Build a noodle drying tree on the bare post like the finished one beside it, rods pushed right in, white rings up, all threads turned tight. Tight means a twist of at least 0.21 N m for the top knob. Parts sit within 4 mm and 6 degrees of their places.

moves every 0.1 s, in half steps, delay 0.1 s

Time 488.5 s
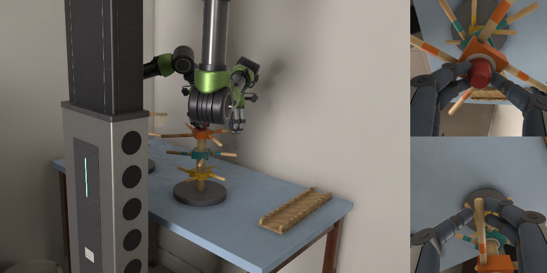C515 R528585592500600500535500406013t500485645i512515647m488515647e503545497 L498577576510599490572500570021t500522644i512483647m488486646e397541580

Lm500521489
hold
hold
Ri500497499 Lt500480493i500521491m500516493
Lt500493498i500508498m500506498
Lt500501500i500499500m500499500
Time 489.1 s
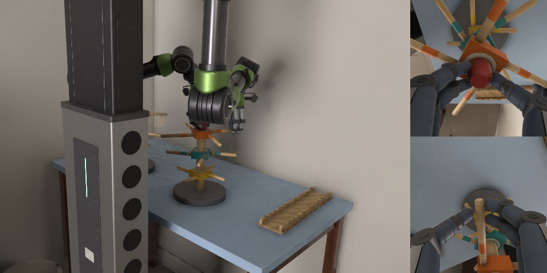C515 R528585592500600500535500406013t500485645i512515647m488515647e503545497 L498577576509599489575500566021t500522644i512482647m488486646e396541580

Lt500502500i500498500m500498500
Lt500503500i500498500m500497500
Lt500504500i500497499m500497499
hold
Lt500501500
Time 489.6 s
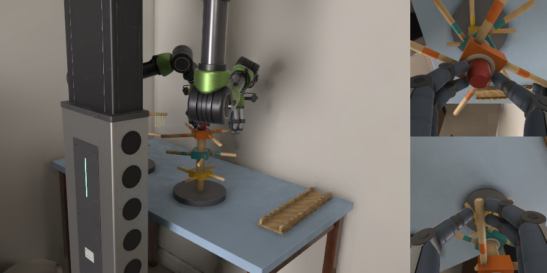C515 R527585592500600500535500406013t500485645i512515646m488515647e503545497 L498577577509599489576500565030t500527644i512478647m488481647e396541580

L498500499500498500500t500497499i500499500
L496500498500486500500t500495500
L496500500500470500500t500496500
L495500497500438500500m500501500
L496500498500410500500t500503502i500504500m500503501
L497500496502398501500i500505500m500499500
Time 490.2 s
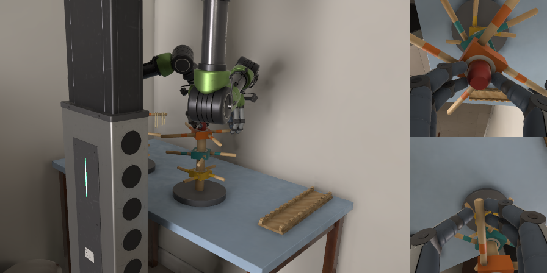C515 R527585592500600500535500406013t500485645i512515646m488515647e503545497 L497577577511599491563500577029t500525644i512477647m488480646e397542581

L499500497502402501500t500503501i500505500m500499500
Ri500497500 L499498497502426501500i500505500
L501498498500454500500i500505500
L501498498500482500500t500498500i500501500m500501500
L498498499500500500500t500486496i500509496m500509497
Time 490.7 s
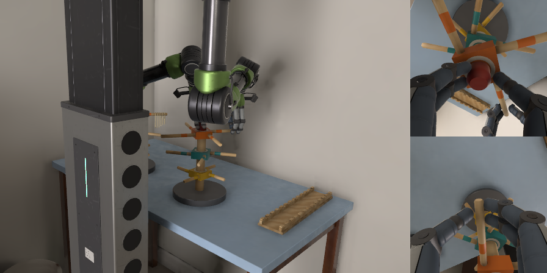C515 R528585592500600500535500406013t500485645i512514647m488515647e503545497 L497577577514599499506500600031t500528646i512482647m488479647e408544581

Ri500498499 L500498500500516500500t500475490i500518492m500518493
L500500500500528500500t500470486i500524489m500524490
L500498500500540500500t500475489i500520491m500521492
L500498500500548500500t500475489i500522490m500523491
L501496498500544500500t500474488i500523490m500524490
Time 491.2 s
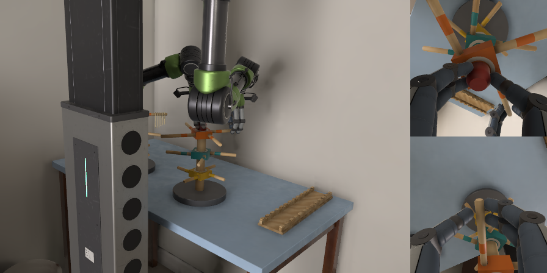C515 R527585592500600500535500406013t500485645i512515647m488515647e503545497 L497578577513599497517500599021t500521644i512485646m488482646e406544581

L501496498500536500500
hold
Ri500497498 L501496498501512498500
Ri500496498
hold
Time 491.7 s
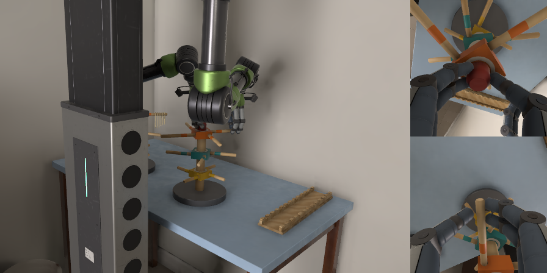C515 R527585592500600500535500406014t500485645i512515647m488515647e503545497 L497577577512599495538500593021t500522644i512485646m488482646e402543582

L499496497500504500500
hold
Rm500498499
L499498497500504500500
L499498497500512500500
Ri500496499m500498500 L499496497500522500500
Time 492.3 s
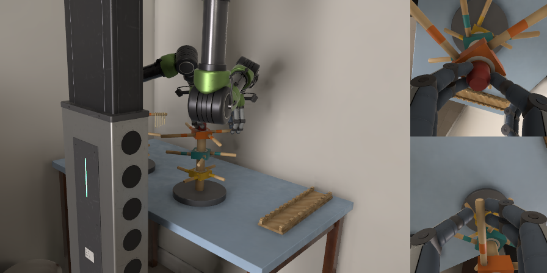C515 R527585592500600500535500406013t500485645i512515646m488515646e503545497 L497577577513599494539500592021t500522644i512485646m488482646e402543582

L499496497500530500500
Ri500496499 L498496499500534500500
Ri500496499 L496498498500530500500i500524488
L496498498501524498500
L496496498501516498500
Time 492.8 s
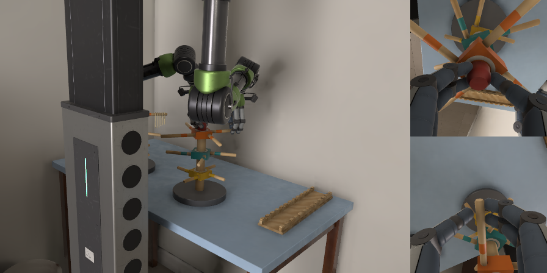C515 R528585592500600500535500406013t500485645i512515646m488515647e503545497 L498577577511599492556500583021t500522644i512484647m488482646e399542581

Rm500498499
L499496497
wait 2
R499498497500502500500 Lt500486495i500512495m500512495
R500498496500506500500 Lt500501500i500501500m500501500
R501498494i500496499 Lt500501500i500499500m500499500
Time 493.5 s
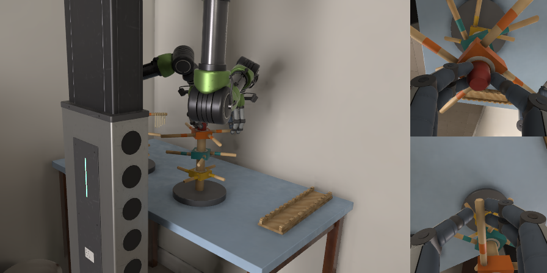C515 R528585592500600500535500406013t500485645i512515646m488515647e503545497 L497577577511599492560500580022t500522644i512485646m488482646e398542581

R500498496500506500500 Lt500502500i500498500m500498500
R500498496m500499500 L499498497t500503500i500497500m500497500
Rt500496500i500502500m500505500 Lt500508501i500488500m500490500
Rt500491500i500509500m500510500 Lt500512501i500483499m500488500
Ri500510500 Lt500508501i500487499m500491500
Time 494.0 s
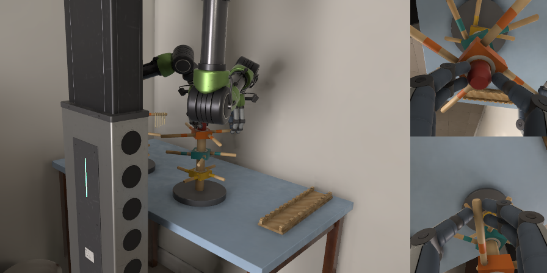C515 R528585592500600500531500405012t500484645i512512646m488514646e503545496 L497577577511599492561500580032t500527644i512479647m488477646e398542581

Lt500502501i500494500
Rt500498500
Li500501500
R498496499 L498498499
R496484503502496501500 L496484500
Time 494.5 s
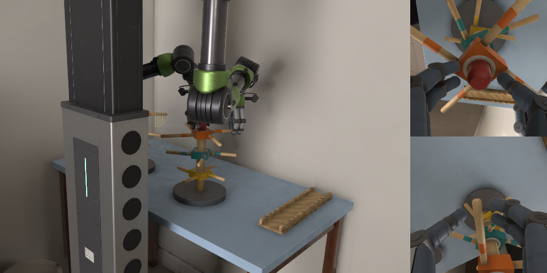C515 R528585592500600500531500405030t500476645i512522646m488523646e503545496 L497577577511599492561500579048t500533646i512468647m488469647e398542581

R497466505502492501500 L495468502
R497446505500492500500 L492446503
R497430501 L492430503
R498420499 L491422504
R498420499 L491420504
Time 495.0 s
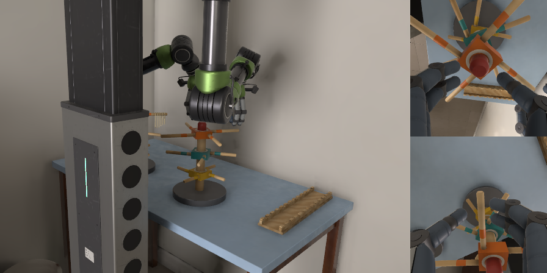C515 R527575593500600500535500406030t500476645i512522646m488523646e504545499 L496567578511599492561500579048t500533646i512468646m488468647e399542581

R499430497 L494430504
R499444497 L495444502
R499466497 L496466500
hold
R498494499
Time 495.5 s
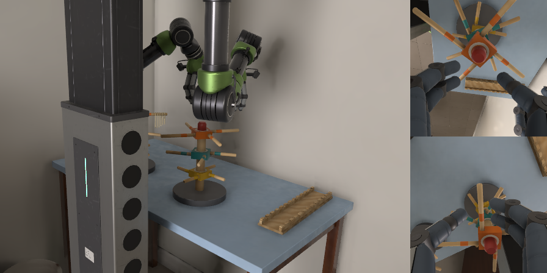C515 R528563592500600500535500406030t500476645i512522646m488523646e506545504 L495555579511599492561500580048t500533646i512468646m488468647e404543579

hold
hold
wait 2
L499502497
L501502498
hold
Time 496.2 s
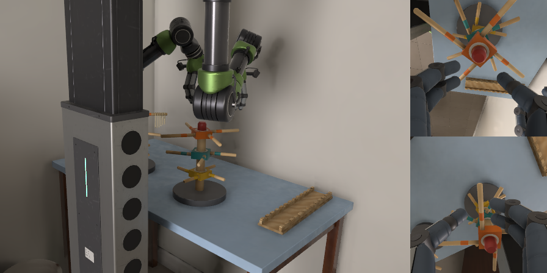C515 R527562593500600500535500406030t500476645i512522646m488523646e506545504 L495555579511599492561500580048t500533646i512468646m488468647e405543579

L499500497
hold
hold
hold
hold
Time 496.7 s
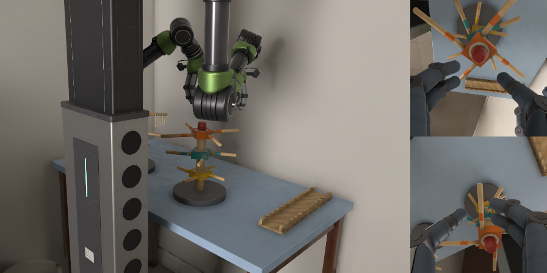C515 R527562593500600500535500406030t500476645i512522646m488523646e506545504 L495555579511599492561500579048t500533646i512468646m488468647e405543579

hold
hold
hold
hold
hold
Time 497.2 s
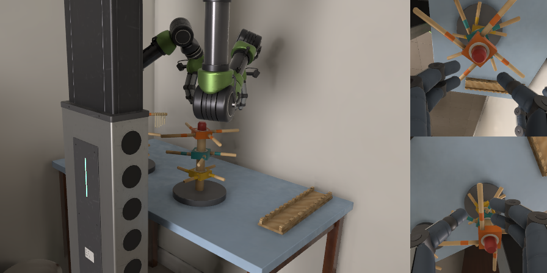C515 R527562593500600500535500406030t500476645i512522646m488523646e506545504 L495555579511599492561500579048t500533646i512468646m488468647e405543580

done
